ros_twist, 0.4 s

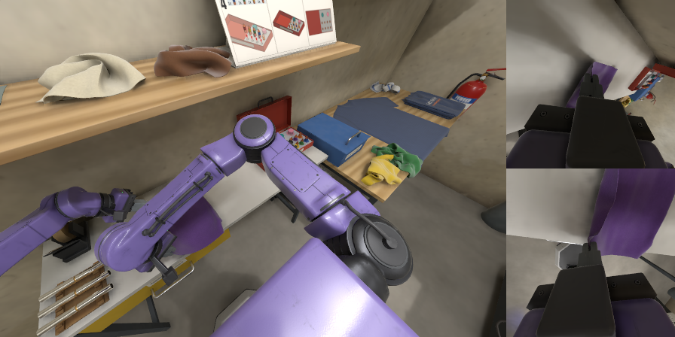R 392 54 74, 22 -11 -97, 35 -92 19, 2. L 590 60 70, 9 -60 -79, 25 -76 60, 2. Base. Head -38 48. Camera 112 -47 615, 53 -41 -74, -62 -79 0

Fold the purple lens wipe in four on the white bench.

right_twist: {linear: {x: 0.000, y: 0.003, z: 0.000}, angular: {x: 0.00, y: 0.00, z: 0.00}}
right_gripper: {position: 0.000}
left_twist: {linear: {x: -0.001, y: 0.002, z: 0.000}, angular: {x: 0.00, y: 0.00, z: 0.00}}
left_gripper: {position: 0.000}
cmd_vel: {linear: {x: 0.000, y: 0.000}, angular: {z: 0.000}}
head: {pan: 0.00, tilt: 0.00}
